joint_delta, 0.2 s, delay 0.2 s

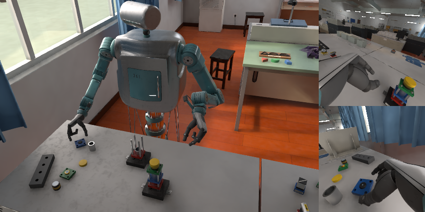R joints -28 33 2 112 0 -18 98, 391 -328 836, 57 56 -60, 70 -71 0, 51, tips 15 2 124, 15 91 126, 6 44 74. L joints -8 28 12 137 14 -67 86, 454 332 1019, 64 -45 -62, -58 -82 0, 11, tips 15 -28 124, 15 -66 125, 6 -44 74. Torso joints 358. Base. Camera 1293 508 1770, -78 -29 -55, -32 95 -4

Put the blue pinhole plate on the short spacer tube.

R542473472462486502486499t500500500i500500500m500500500 L500500500500500500500501t500500500i500500500m500500500 B500500500
